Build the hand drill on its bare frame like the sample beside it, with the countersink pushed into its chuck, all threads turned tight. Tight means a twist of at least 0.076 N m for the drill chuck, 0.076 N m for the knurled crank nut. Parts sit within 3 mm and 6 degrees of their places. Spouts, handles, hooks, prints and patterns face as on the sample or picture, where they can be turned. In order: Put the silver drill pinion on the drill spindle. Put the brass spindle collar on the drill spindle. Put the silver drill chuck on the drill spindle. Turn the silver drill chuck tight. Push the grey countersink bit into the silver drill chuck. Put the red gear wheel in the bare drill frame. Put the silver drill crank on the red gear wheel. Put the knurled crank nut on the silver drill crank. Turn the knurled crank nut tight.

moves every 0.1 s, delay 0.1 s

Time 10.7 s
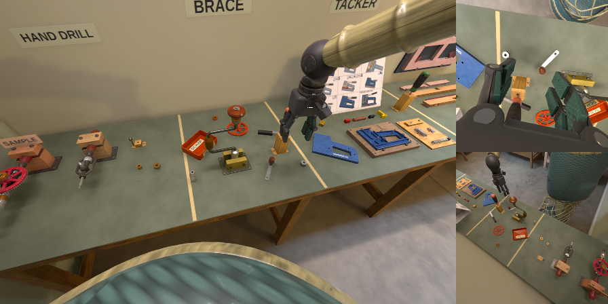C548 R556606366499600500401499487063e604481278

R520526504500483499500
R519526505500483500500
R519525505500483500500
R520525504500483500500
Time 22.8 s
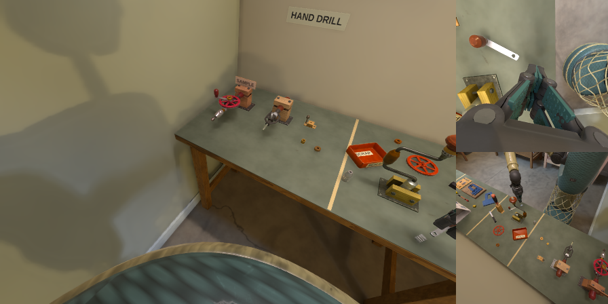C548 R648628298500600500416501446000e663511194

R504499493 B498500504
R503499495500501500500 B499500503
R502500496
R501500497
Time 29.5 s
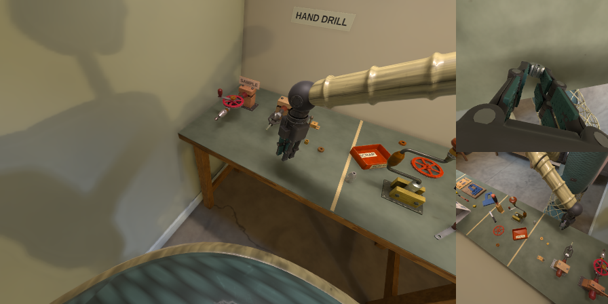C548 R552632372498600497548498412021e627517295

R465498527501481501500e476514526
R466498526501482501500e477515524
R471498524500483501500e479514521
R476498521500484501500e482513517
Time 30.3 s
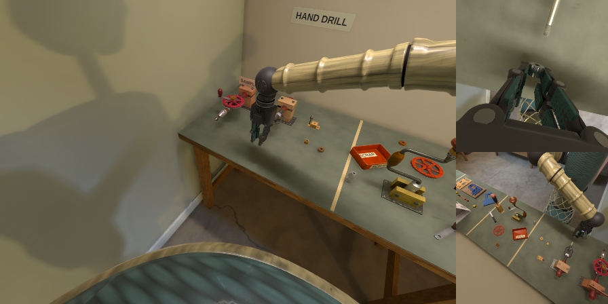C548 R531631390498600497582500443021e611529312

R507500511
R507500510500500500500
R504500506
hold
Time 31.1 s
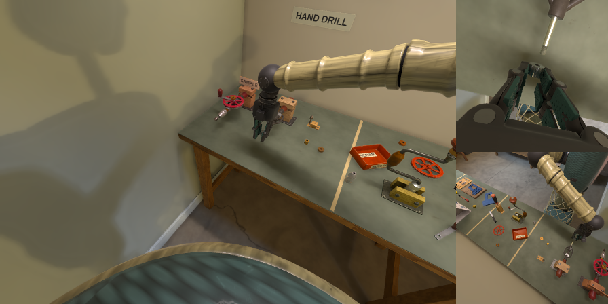C548 R534631395498600497583500444021e610531313

R508499508
R505499506
R503499505
R503500505
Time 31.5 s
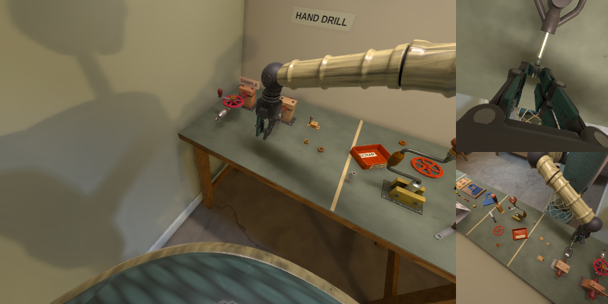C548 R537631398498600497583500444021e611531313

R503500506501500499500
hold
hold
R501499499
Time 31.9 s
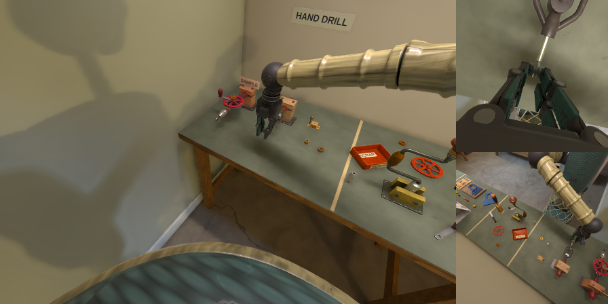C548 R538631400498600498583500444021e610532313

R500499495
R500498496
R500498498e502502500
R500497499e501502500
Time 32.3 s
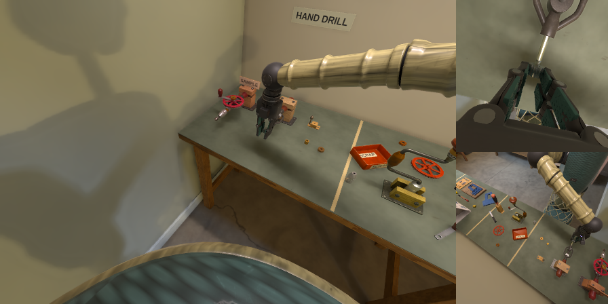C548 R538631399498600498583500444021e611531313

R499497500
R499498500
R498499500
hold
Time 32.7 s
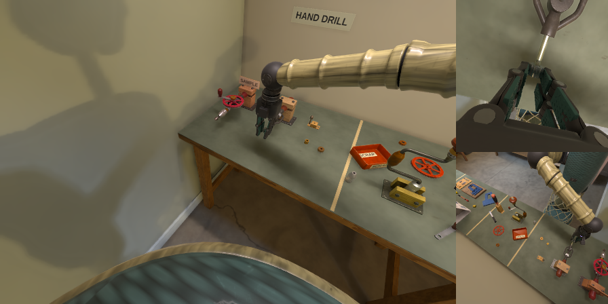C548 R537630399498600498582500443021e610532313

R499500500
R500501500
R501501499
hold
R502500499
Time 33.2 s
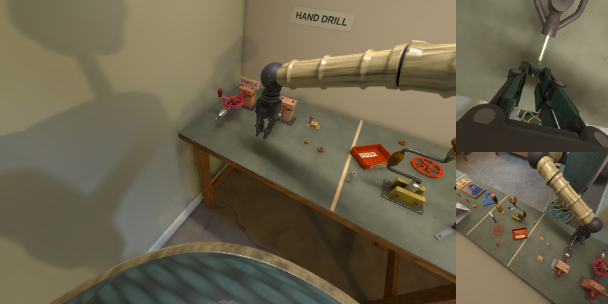C548 R537631399498600498582500443021e610532313

R502499499
hold
R500499499
R500499500
R501499502
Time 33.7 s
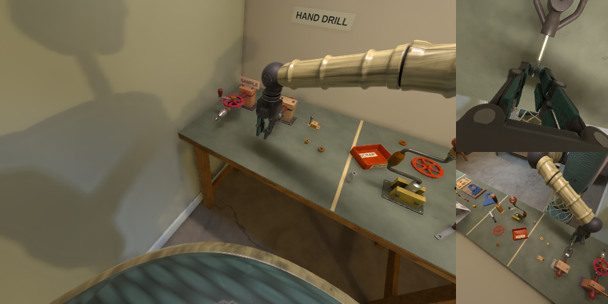C548 R537631399498600498583500444021e611532313

R502499503
hold
hold
hold
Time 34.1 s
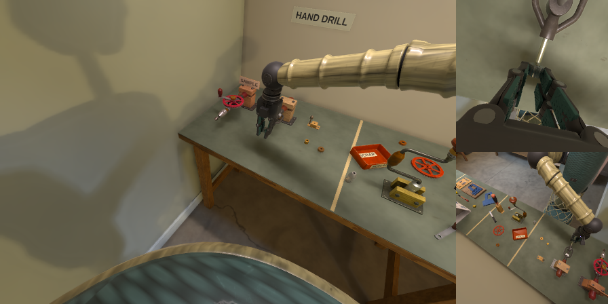C548 R538631400498600498583500444021e610532313

R501498502
R502497504
R503497505
R503497505
R504498506502500499500
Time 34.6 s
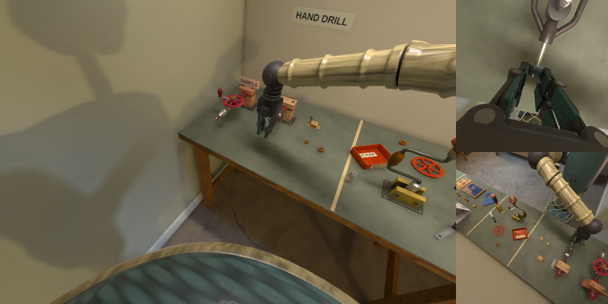C548 R539631401498600497583500444021e610532314

R505499507503500498500
R506499509
R507500510502500499500
R506500509e500504502
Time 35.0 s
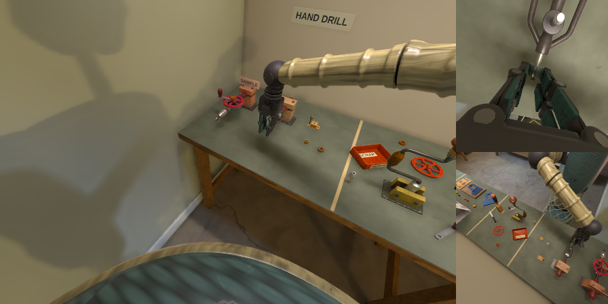C548 R541631404500600500582500443021e609533314

R504500506e500504502
R503500505e499503502
R502500504e499502501
R502499503e499501501
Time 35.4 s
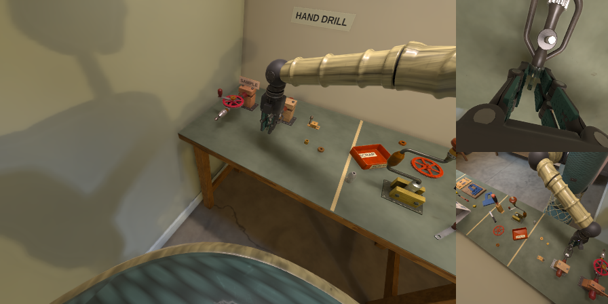C548 R543631407500600501582500443021e609534315

Re501501500
R502499503501500499500
hold
R502500503501500499516
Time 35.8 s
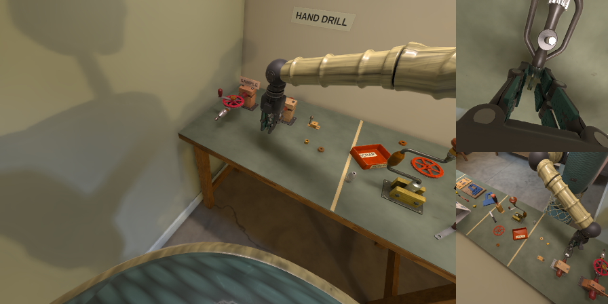C548 R543631408500600500582500443021e609534315

hold
hold
hold
R499498499
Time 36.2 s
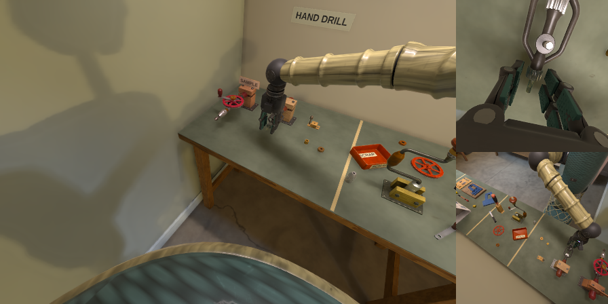C548 R544631408501600501582500443037e609534315

R498490498
R498483496
R503481494500500501500
R511484493500500501522
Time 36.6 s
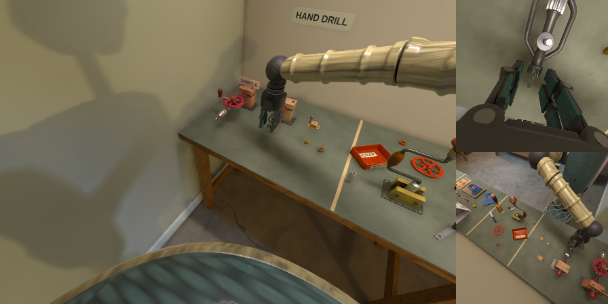C548 R543627407501600501582500443037e609532314

R525487491501500502500e524495484
R537490489e532497479
R545499490500500502500e533502479
R547509494e530508482
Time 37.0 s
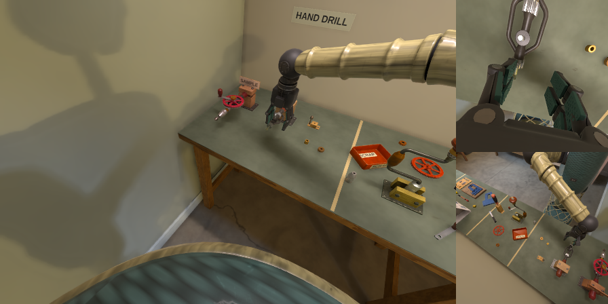C548 R553621404499600503582502444059e619529307

R548517499e525513487
R547519501499500499500e520513490
R542517501e516513493
R535514502499500498500e511510495
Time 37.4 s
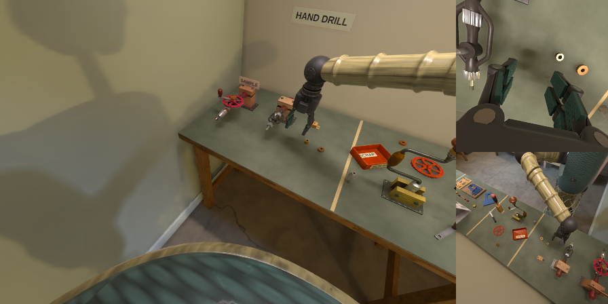C548 R574627402498600502583503444059e630533300

R527512502499500498500
R519511501
R509512500
R503512500500500499500
